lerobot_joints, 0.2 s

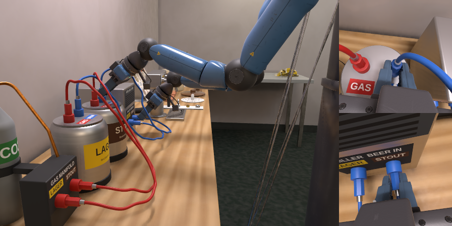R joints -4 6 87 -3 -52 5, 620 -191 85, 66 0 -75, 0 -100 0, 17. L joints -20 24 85 -13 -62 17, 708 28 233, 74 -7 -66, -9 -100 0, 17. Torso joints 766. Base. Camera 362 1011 410, 11 -96 -25, -99 -11 0
{"right_j1.pos": -3.6, "right_j2.pos": 5.9, "right_j3.pos": 87.4, "right_j4.pos": -3.1, "right_j5.pos": -52.3, "right_j6.pos": 4.9, "right_grip.pos": 18, "left_j1.pos": -20.5, "left_j2.pos": 23.8, "left_j3.pos": 85.3, "left_j4.pos": -12.9, "left_j5.pos": -62.3, "left_j6.pos": 16.5, "left_grip.pos": 18, "t1.pos": 765.8, "forward.pos": 0.0, "left.pos": 0.0, "turn_left.pos": 0.0}

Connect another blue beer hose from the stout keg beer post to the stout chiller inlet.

{"right_j1.pos": -3.6, "right_j2.pos": 6.1, "right_j3.pos": 87.0, "right_j4.pos": -3.0, "right_j5.pos": -52.1, "right_j6.pos": 4.9, "right_grip.pos": 35, "left_j1.pos": -20.5, "left_j2.pos": 24.0, "left_j3.pos": 85.0, "left_j4.pos": -12.9, "left_j5.pos": -62.2, "left_j6.pos": 16.5, "left_grip.pos": 35, "t1.pos": 766.1, "forward.pos": 0.0, "left.pos": 0.0, "turn_left.pos": 0.0}
